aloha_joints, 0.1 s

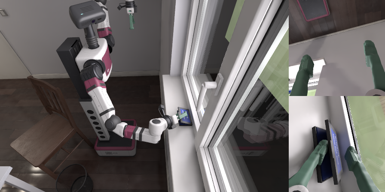R joints 21 46 63 -72 56 -122, 573 -332 974, 72 60 -35, 63 -36 68, 36. L joints 16 147 100 -32 97 -170, 271 288 1271, 0 0 -100, 0 100 0, 100. Torso joints 749. Camera 412 -875 1675, -6 71 -70, 100 3 -6
[0.280, 2.561, 1.740, -0.551, 1.694, -2.966, 1.00, 0.368, 0.800, 1.091, -1.253, 0.979, -2.125, 0.36, 0.749]

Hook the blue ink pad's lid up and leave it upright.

[0.278, 2.564, 1.740, -0.549, 1.693, -2.967, 1.00, 0.339, 0.807, 1.121, -1.233, 0.964, -2.137, 0.36, 0.749]
